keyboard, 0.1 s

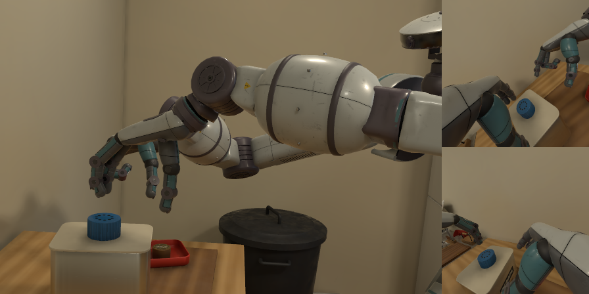R -187 302 1104, 3 70 -71, -97 -15 -19, 65, tips 21 0 153, 21 116 155, 9 54 93. L -138 271 941, -17 99 -2, 97 16 -20, 95, tips 21 1 153, 30 -115 155, 6 -115 155. Camera 528, 1 19 98, 100 -6 0

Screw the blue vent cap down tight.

R> d3 r4 w15 i3 q1 j2 L> d16 r6 s6 q2 j3 x1
